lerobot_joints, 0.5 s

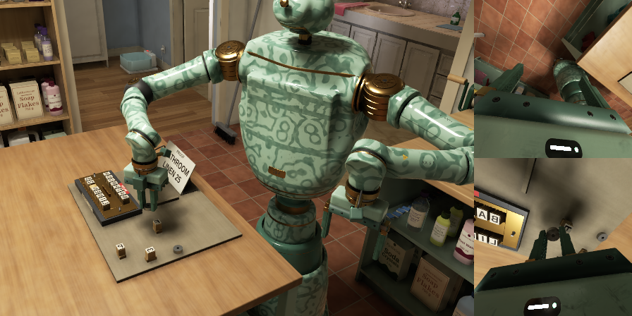R joints 70 46 -76 101 106 -107 -109, 471 -232 83, -1 0 -100, -28 96 1, 24. L joints 77 70 -70 121 123 -116 89, 396 322 182, 0 0 -100, 0 -100 0, 110. Torso joints 348. Base. Camera 1166 506 799, -73 -47 -49, -56 83 4
{"right_j1.pos": 70.4, "right_j2.pos": 45.8, "right_j3.pos": -76.0, "right_j4.pos": 100.9, "right_j5.pos": 106.1, "right_j6.pos": -107.2, "right_j7.pos": -108.8, "right_grip.pos": 22, "left_j1.pos": 76.7, "left_j2.pos": 69.7, "left_j3.pos": -70.4, "left_j4.pos": 121.4, "left_j5.pos": 123.3, "left_j6.pos": -115.7, "left_j7.pos": 88.9, "left_grip.pos": 100, "t1.pos": 347.7, "forward.pos": 0.0, "left.pos": 0.0, "turn_left.pos": 0.0}

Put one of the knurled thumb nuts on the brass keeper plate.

{"right_j1.pos": 65.9, "right_j2.pos": 52.0, "right_j3.pos": -68.6, "right_j4.pos": 92.0, "right_j5.pos": 105.4, "right_j6.pos": -106.2, "right_j7.pos": -158.2, "right_grip.pos": 11, "left_j1.pos": 76.7, "left_j2.pos": 69.7, "left_j3.pos": -70.5, "left_j4.pos": 121.4, "left_j5.pos": 123.3, "left_j6.pos": -115.7, "left_j7.pos": 88.8, "left_grip.pos": 100, "t1.pos": 347.7, "forward.pos": 0.0, "left.pos": -0.1, "turn_left.pos": 0.0}
